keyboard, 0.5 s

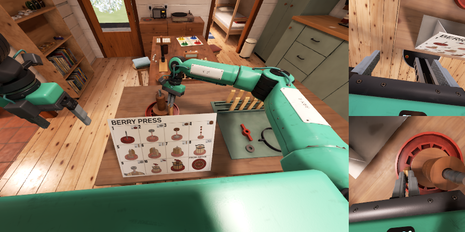R -22 469 451, -19 94 -29, -84 0 55, 7. L -319 281 195, 1 100 0, 100 -1 9, 110. Base. Camera 617, 0 79 61, 100 0 0

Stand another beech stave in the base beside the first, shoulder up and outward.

R> z15
